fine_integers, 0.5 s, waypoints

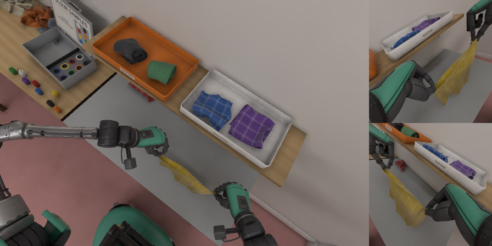R 471 -120 296, -3 32 -95, 90 43 12, 0, tips 15 40 125, 17 51 125, 6 45 63, -10 43 56, -22 42 51. L 467 114 287, -4 -32 -95, -91 41 -10, 0, tips 16 -40 123, 16 -54 124, 7 -45 63, -10 -43 56, -22 -42 51. Base. Camera 322 3 978, 38 15 -91, 58 -81 11
47113,-12021,29648,-15333,-24831,-3882,0,1499,3990,12500,1670,5066,12539,619,4465,6306,-1008,4254,5600,-2191,4193,5096,46716,11377,28653,15590,-24620,3718,0,1564,-4012,12287,1637,-5447,12436,684,-4487,6262,-999,-4315,5619,-2211,-4220,5138,0,0,0

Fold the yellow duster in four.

46950,-12137,28448,-15329,-24886,-4107,0,1897,7163,11029,2304,2098,10984,620,4440,6314,-970,4115,5747,-2155,4193,5097,46716,11377,25653,15582,-24610,3713,0,1872,-6331,11225,2136,-3048,11224,680,-4494,6261,-1021,-4205,5754,-2119,-4130,5307,4,62,2
